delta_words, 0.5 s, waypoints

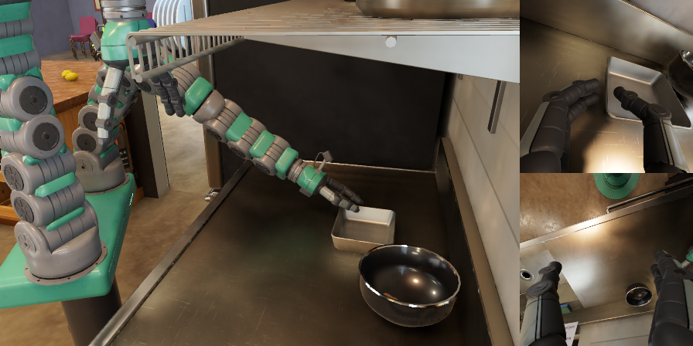R -190 185 611, 0 100 0, 51 0 86, 126, tips 0 -75 146, 12 74 147, -12 74 147. L 211 498 864, 81 42 -41, -31 -28 -91, 20, tips 0 19 146, 12 -17 146, -12 -18 146. Camera 1448, -2 42 91, 100 4 0

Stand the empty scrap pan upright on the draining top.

R right 0 L left 67 up 58 away 33 tipaway 0 open 43t500523500i500477500m500477500
